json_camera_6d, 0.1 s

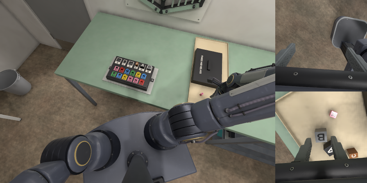R 428 51 729, -1 41 91, 59 -74 33, 41. L -496 143 361, 0 40 91, 94 -32 14, 110. Base. Head -15 66. Camera 745, 0 -41 -91
{"right": {"position": [0.428, 0.051, 0.729], "rotation": [-0.809, -0.539, 0.235, 0.587, -0.738, 0.333], "gripper": 0.041}, "left": {"position": [-0.496, 0.143, 0.361], "rotation": [-0.354, -0.856, 0.378, 0.935, -0.323, 0.144], "gripper": 0.110}, "base": [0.000, 0.000, 0.000], "head": [-0.260, 1.153]}

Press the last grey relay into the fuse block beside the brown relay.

{"right": {"position": [0.427, 0.051, 0.729], "rotation": [-0.809, -0.538, 0.236, 0.587, -0.738, 0.332], "gripper": 0.041}, "left": {"position": [-0.496, 0.143, 0.361], "rotation": [-0.354, -0.855, 0.378, 0.935, -0.323, 0.145], "gripper": 0.110}, "base": [0.000, 0.000, 0.000], "head": [-0.260, 1.153]}
